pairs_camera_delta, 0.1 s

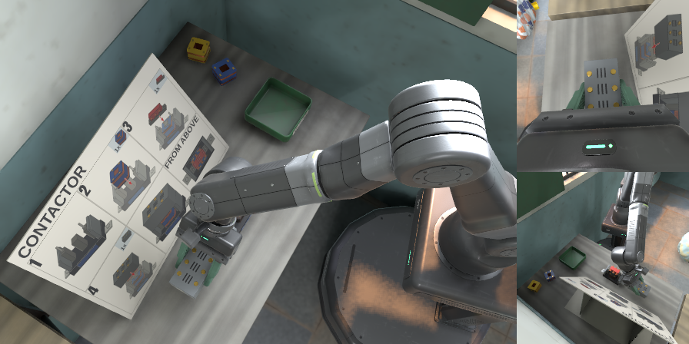R -125 194 923, -35 79 51, -86 -48 15, 55. Camera 982, 4 -36 -93

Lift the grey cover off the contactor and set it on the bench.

position x=+0 y=+2 z=+5 rotation rx=+0.0 ry=-0.1 rz=+0.1 grip=-11
